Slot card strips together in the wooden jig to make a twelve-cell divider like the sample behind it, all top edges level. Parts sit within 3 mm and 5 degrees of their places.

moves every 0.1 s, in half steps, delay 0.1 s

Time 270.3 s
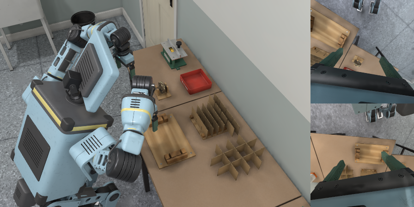C548 R479749452500600501437500578110e465715379 L452753534500600500437500578110e393724574

hold
Le506508502
Le516522506
Le522530508
Le524534508
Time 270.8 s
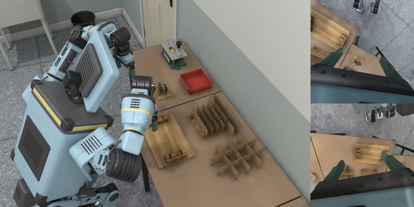C548 R479749452500600500437500578110e465715379 L452753534500600500437500578110e395728575

hold
hold
hold
B500500499
B500501494
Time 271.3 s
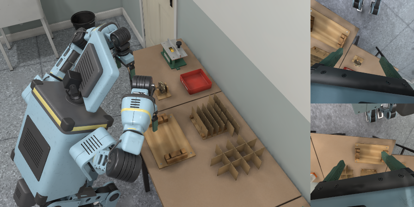C548 R479749452500600500437500578110e465715379 L452753534500600500437500578110e397730576

B501503486
B502505477
B503507469
B503509461
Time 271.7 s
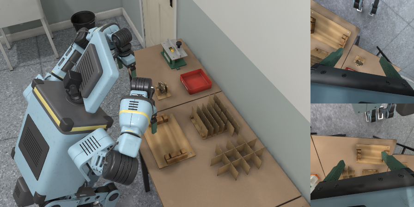C548 R478749448500600500441500581110e459715375 L455753531500600500442500581110e404730576

B504510453
B504511446
B505513440
B506514435
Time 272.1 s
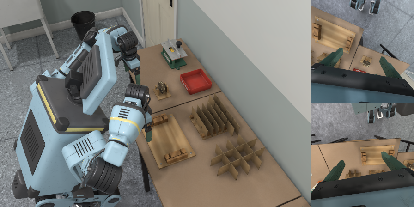C548 R474749439500600501452500588110e447715369 L462753524500600500452500588110e415730575

B506515430
B506516426
B507517422
B507517420
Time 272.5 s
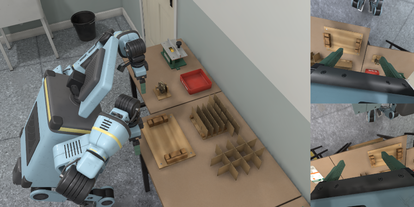C548 R464749422500600501474500597110e418715361 L472753508500600500474500597110e442730568

B507517419
B508517417
B508518417
B507518418
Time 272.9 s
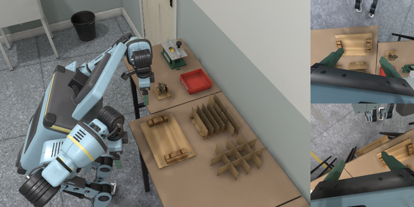C548 R450749409501600500499500600110e390715361 L479753490500600500499500600110e465730555

B507517421
B507516423
B506515427
B506514431
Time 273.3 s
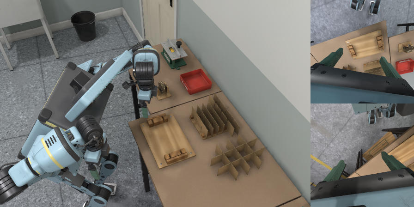C548 R434749400501600500523500597110e364715367 L481753472500600500523500597110e482730539

B506514437
B505513442
B504511449
B503509456
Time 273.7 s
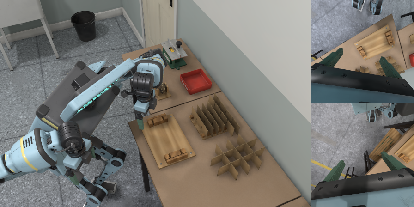C548 R420749395501600500540500591110e346715375 L480753457500600500541500591110e493730523

B503508464
B502506471
B502504479
B501503488
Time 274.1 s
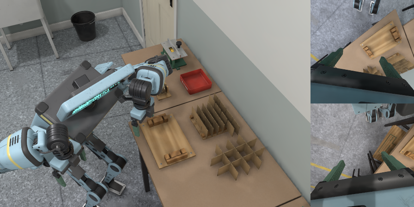C548 R411749394501600500550500587110e337715381 L478753449500600500550500587110e497730515

hold
hold
hold
hold
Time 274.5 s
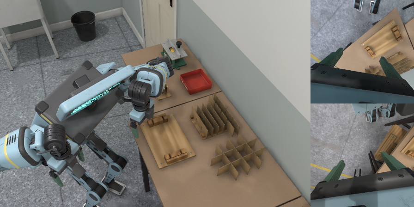C548 R410749394501600500551500586110e337715382 L477753448500600500551500586110e497730514

hold
hold
L508502506500494500460
L520506514500486500460
L538514526500472500460
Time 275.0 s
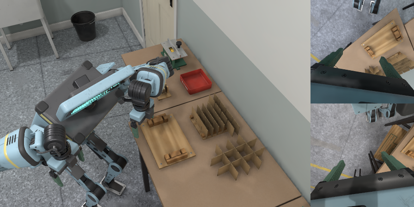C548 R410749394501600500551500586110e337715382 L478753449500600500548500588099e498731516

L554518536500462500460
L568522543500452500460
L574524549500448500460
L576524551500446500470e521514564
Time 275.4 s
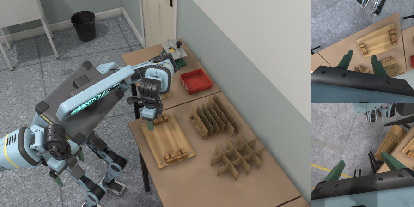C548 R410749394501600500551500586110e337715382 L489757456500600500524500597049e502733524

L576524551500446500500e515510562
L574524549500446500500
L574524549500446500500
L576524549500446500500
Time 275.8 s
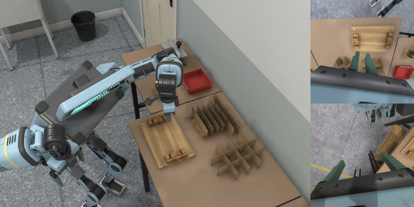C548 R410749394501600500551500586110e337715382 L507763469500600500479500598019e507738541

L576526551500446500500
L576526551500446500500
L576524549502446498500
L576526549502446498500e500512536
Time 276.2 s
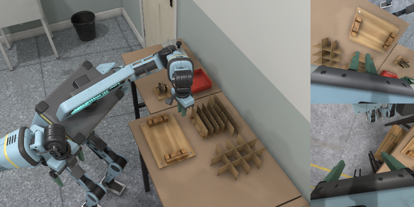C548 R410749394501600500551500586110e337715382 L523768480499600500441500581019e508742550

L574528551500446500500e500510534
L576530551500446500500
L576534549500446500500
L576538549500446498500
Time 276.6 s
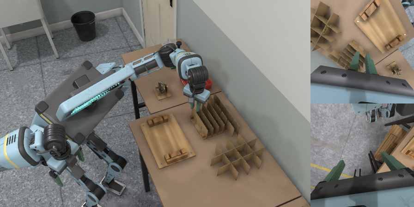C548 R410749394501600500551500586110e337715382 L540775491499600500414499550019e508746556

L574540551500446498500
L574544551500446500500
L574550549500446500500
L574554549500446498500
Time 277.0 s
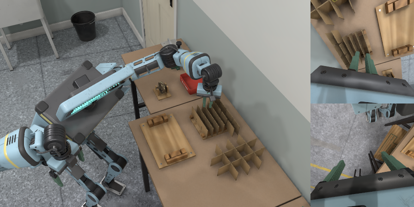C548 R410749394501600500551500586110e337715382 L556784502499600500401499511019e510751559

L572556547500448498500
L566554543500454500500
L554550536500462500500
L538538526500472498500
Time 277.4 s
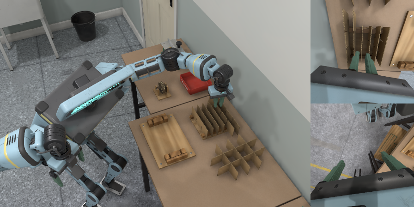C548 R410749394501600500551500586110e337715382 L571796512499600500403499474019e511756558

L522524516500484498500
L510510506500492500500
hold
L500500498
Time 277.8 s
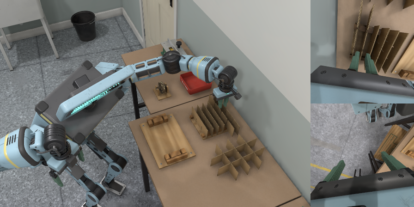C548 R410749394501600500551500586110e337715382 L575800515499600499407499463019e512758557

L500500500
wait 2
L500510500
L498520500
L498540500502500500500e498510510
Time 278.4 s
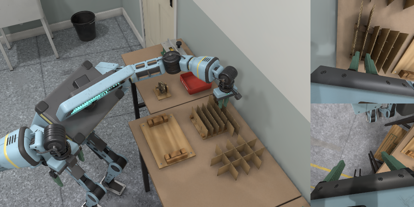C548 R410749394501600500551500586110e337715382 L575802515499600500407499464019e512759557

L498554502
L498564502
L500568500500502500500
L500554500
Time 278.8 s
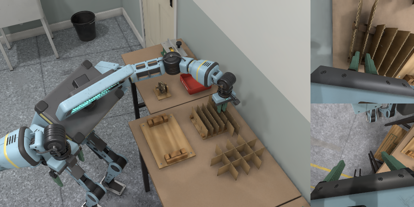C548 R410749394500600500551500586110e337714381 L574814516499600501407499464019e512764559

L500536500
L500522500
L500514500
L500508500
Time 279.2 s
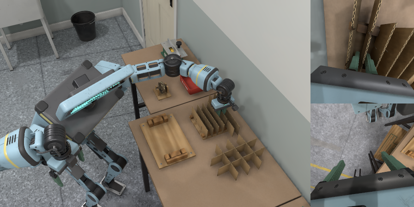C548 R410749394501600500551500586110e337714381 L574821516499600500407500464019e512766560

hold
hold
L500500500500500500482
hold
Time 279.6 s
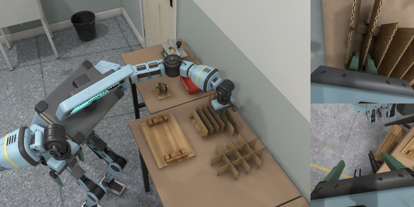C548 R410749394501600500551500586110e337714381 L575822516499600500407500464012e512766560

hold
hold
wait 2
L500486500
L500470500
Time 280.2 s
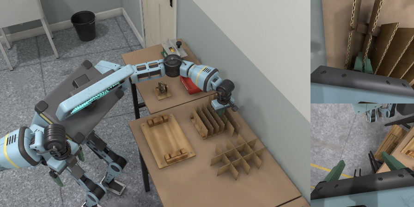C548 R410749394501600500551500586110e337714381 L574822516499600501407500464003e512766560

L500442500
L494422498
L474414490
L448422478
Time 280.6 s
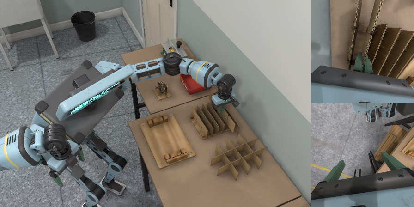C548 R410749394500600500551500586110e337714381 L573808515500600500407500464003e511760560

L424446471e486470532
L408472463
L400490461
L398496459
